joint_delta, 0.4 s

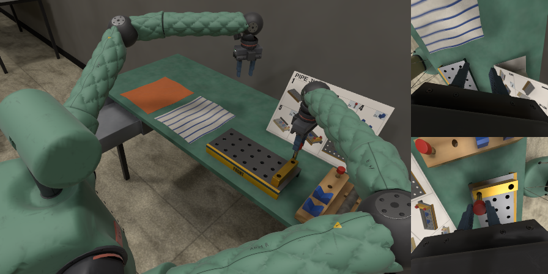R joints 119 25 -113 90 116 -82 133, 826 -41 1030, 0 -1 -100, -97 -25 0, 27. L joints 127 44 -117 82 115 -93 108, 861 348 1129, 0 0 -100, 96 -27 0, 46. Torso joints 516. Base. Camera 141 -471 1665, 42 64 -64, 85 -52 4

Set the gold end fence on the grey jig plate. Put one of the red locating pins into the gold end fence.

R497501500504496503502473 L501502500500499500501500 B500500500
